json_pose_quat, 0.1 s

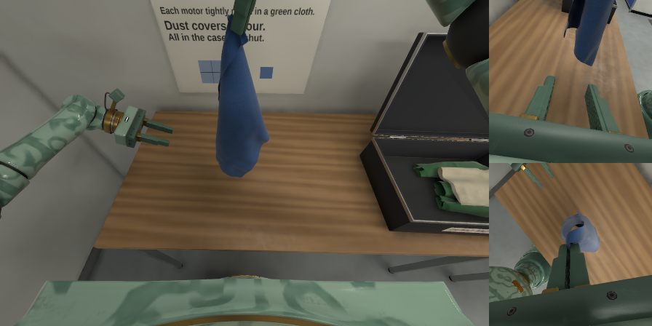R 479 8 515, 13 30 -94, 90 -44 -2, 2. L 512 237 217, 2 -90 -43, -100 -1 -3, 41. Base. Head 0 54. Camera 119 0 627, 58 0 -81, 0 -100 0
{"right": {"position": [0.479, 0.008, 0.515], "rotation": [0.097, -0.838, -0.519, -0.137], "gripper": 0.002}, "left": {"position": [0.512, 0.237, 0.217], "rotation": [0.368, 0.595, -0.601, 0.387], "gripper": 0.041}, "base": [0.000, 0.000, 0.000], "head": [0.002, 0.949]}

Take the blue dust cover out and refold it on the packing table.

{"right": {"gripper": 0.000}, "left": {"position": [0.521, 0.214, 0.215], "rotation": [0.388, 0.584, -0.591, 0.399]}}
